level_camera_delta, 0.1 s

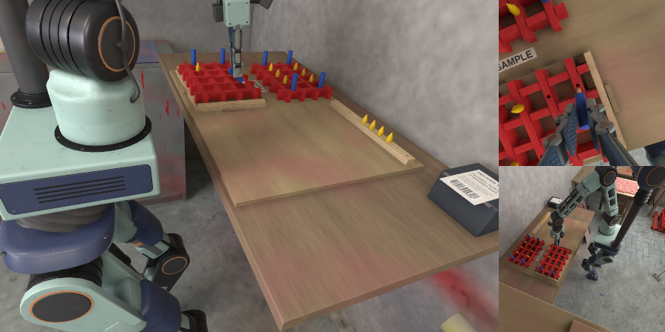R -7 295 853, 11 99 7, 26 3 -96, 15. Base. Camera 1273, 6 59 80, 100 -10 0

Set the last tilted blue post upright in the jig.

R507498502495501519485
